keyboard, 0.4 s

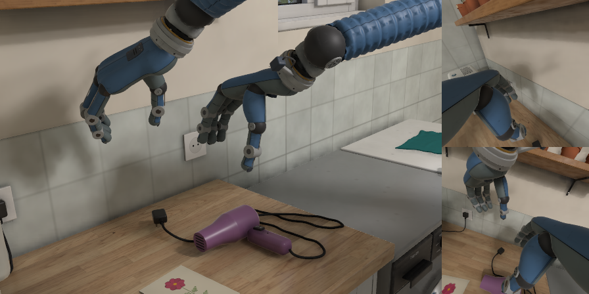R -2 339 1028, -34 94 -3, -62 -20 76, 122, tips 27 1 198, 37 149 200, 7 149 200, -22 150 194. L -219 267 1039, -10 91 40, 97 0 25, 85, tips 26 -20 198, 37 -130 200, 7 -131 200, -22 -131 194. Camera 1493, -1 31 95, 100 5 0

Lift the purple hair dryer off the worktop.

R> f34 L> f35
